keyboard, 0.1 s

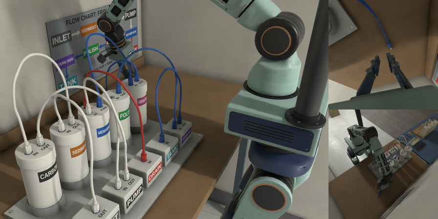R -125 537 1219, 23 94 26, -78 2 62, 26. Base. Camera 626, 0 48 88, 100 -1 0

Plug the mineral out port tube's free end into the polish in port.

> a6 f11 w7 i4 q3 l3
